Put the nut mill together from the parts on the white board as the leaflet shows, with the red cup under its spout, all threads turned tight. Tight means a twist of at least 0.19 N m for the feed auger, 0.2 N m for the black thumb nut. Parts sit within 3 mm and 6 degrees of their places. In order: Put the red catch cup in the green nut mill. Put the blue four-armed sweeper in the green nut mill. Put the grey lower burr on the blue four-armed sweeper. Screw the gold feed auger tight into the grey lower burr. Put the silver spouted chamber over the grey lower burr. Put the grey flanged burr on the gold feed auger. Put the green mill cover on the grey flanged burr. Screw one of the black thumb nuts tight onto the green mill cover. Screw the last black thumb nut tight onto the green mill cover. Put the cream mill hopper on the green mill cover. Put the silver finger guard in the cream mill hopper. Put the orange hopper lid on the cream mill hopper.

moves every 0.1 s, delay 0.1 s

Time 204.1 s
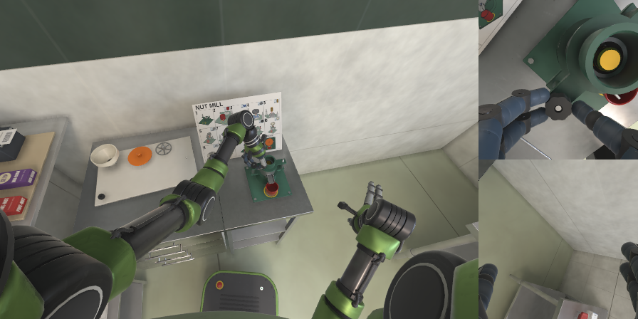C557 R603670316541562566533422553126t500425646i512574647m488574647e543656221 L515699372502600499585498447024t500523644i512482646m488483646e468638302

L499499498500428499500t500498500
L500499499501427499500t500497501i500498501m500499501
L501498500502428499500t500501501i500498501
L501498500502441499500t500495499i500503500m500505499
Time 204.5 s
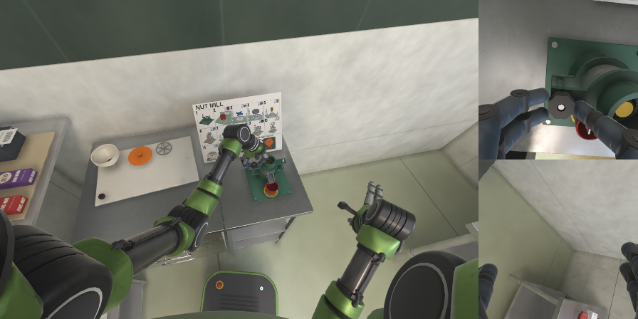C557 R603670316542562566533422553126t500425646i512574647m488574647e543656222 L515699372501600500595499532024t500523645i512481646m488483646e464648289

L501499500502483499500t500487495i500511497m500511496
L500499500501527499500t500479491i500516494m500517493
L498499500500558500500t500484493i500511496m500511495
L498498500500569499500t500485495i500512497m500510497
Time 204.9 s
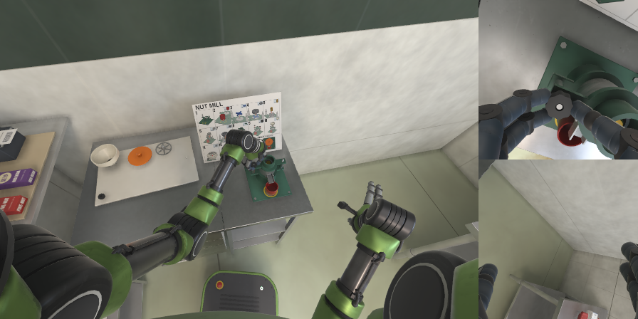C557 R603670316541562566533422553126t500425646i512574647m488574647e543656222 L515699372501600501590498544017t500520644i512484645m488488645e463650284

L499498500500573499500t500486495
L499498500500574499500t500489497i500509498m500507498
L500498500499574499500t500496499i500503499m500502499
L501498499498565498500t500501500i500499500m500499500
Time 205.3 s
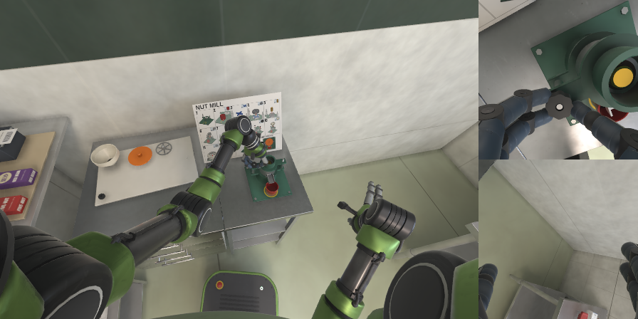C557 R603670316542562566533422553126t500425646i512574647m488574647e544656221 L515699372501600500591500459018t500521644i512484646m488488645e466643297

L501498498498524498500t500502499i500498499m500498499
L501498498499477498500i500498499m500498499
L501499498500444499500
L500498498500432499500
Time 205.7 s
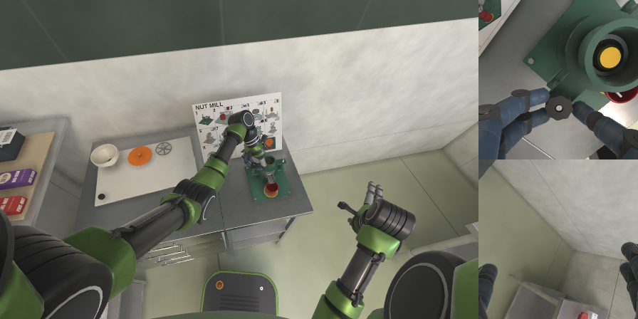C557 R603670316541562566533422553126t500425646i512574647m488574647e543656221 L515699372501600499583498444023t500523644i512482645m488484645e468637303

L499498497500429499500
L500498498501428499500t500500502i500501502m500498502
L500499499501429499500t500503502i500497501m500497502
L501499500502436499500t500497500i500502500m500501500
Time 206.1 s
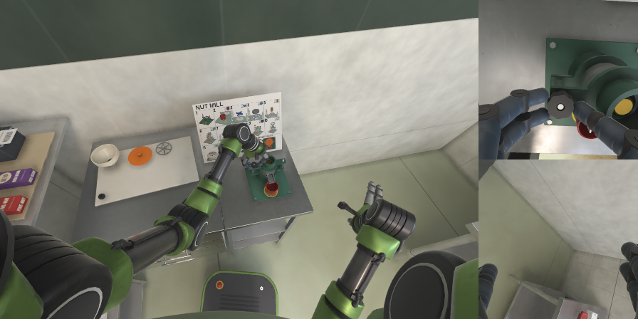C557 R603670316542562566533422553126t500425646i512574647m488574647e543656221 L515699372501600500596499528024t500523644i512481646m488483646e464648290

L500500500501474499500t500489496i500508497m500509497
L500500499501520500500t500479492i500516494m500517494
L499500499500554500500i500515495
L499499499500568500500t500481493
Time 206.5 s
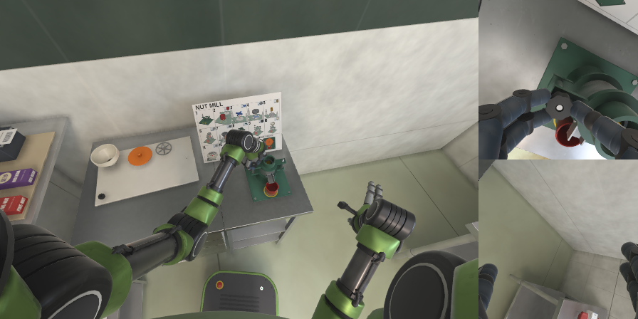C557 R603670316541562566533422553126t500425646i512574647m488574647e543656221 L515699372501600501588498547018t500520643i512484645m488488645e463651284

L499499499500572499500i500514495
L500499499500573499500t500485495i500512496m500510497
L500499498499573499500t500494498i500505498m500504498
L500499498498570499500t500501500i500499500m500500499
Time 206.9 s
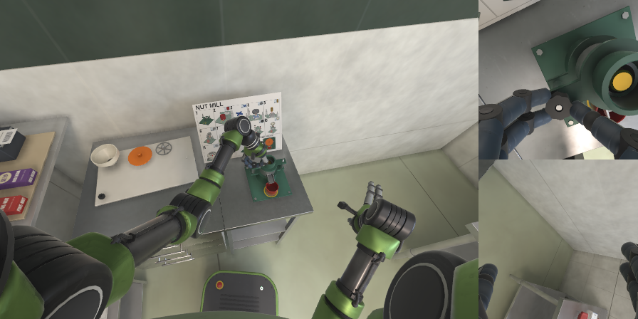C557 R603670316541562566533422553126t500425646i512574647m488574647e543656221 L515699372501600501593499463017t500520644i512484645m488487645e465644296

L500499498498533499500t500502500i500499500m500499500
L500499498499485499500t500502500i500499500m500499500
L500499497500448500500
L500498497500433499500
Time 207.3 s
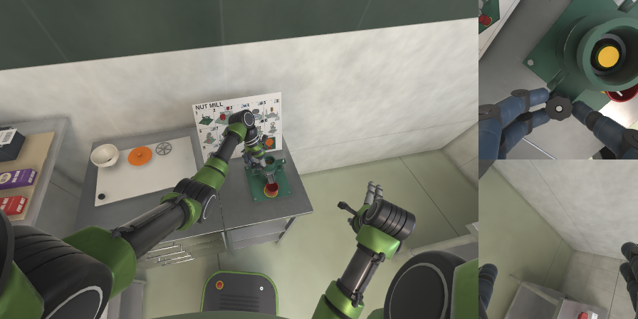C557 R603670316541562566533422553126t500425646i512574647m488574647e543656221 L515699372501600499581498441022t500522644i512482646m488485645e468637303

L500498497500429499500
L500499498500428498500t500504501i500500501m500497501
L500499499501429499500t500497500i500503500m500501500
L500499499501432499500t500488497i500509497m500508498
